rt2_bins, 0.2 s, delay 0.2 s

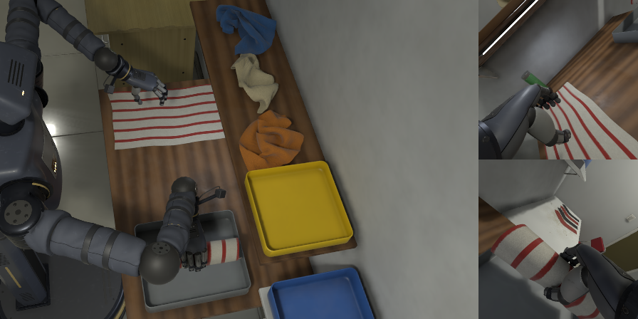R 483 -263 981, 0 -10 -99, 6 -99 10, 57, tips 19 12 125, 20 84 125, 4 83 125, -13 82 121, -28 80 109. L 429 300 1013, 17 -4 -98, -95 25 -17, 59, tips 15 -10 124, 21 -84 125, 4 -84 125, -13 -85 121, -27 -87 110. Base. Camera 297 -816 2424, 23 50 -84, 97 -23 12

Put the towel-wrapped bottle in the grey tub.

0 128 123 121 128 128 127 142 128 128 128 128 128 128 128 128 128 128 128 128 128 128 128 128 128 128 128 128 128 98 128 128 128 128 128 128 128 128 128 128 128 128 128 128 128 128 128 128
